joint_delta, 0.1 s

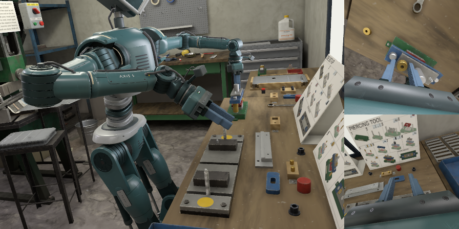R joints 111 87 -120 134 35 -51 -112, 469 -333 224, 81 1 -59, 1 -100 -1, 38. L joints 80 79 -87 99 87 -83 -143, 415 450 130, 1 0 -100, 30 -95 0, 34. Torso joints 462. Base. Camera 579 -1086 502, -32 90 -31, 95 29 -12

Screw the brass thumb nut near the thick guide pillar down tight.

R500500500500499500501500 L489498513499498496771500 B500500500
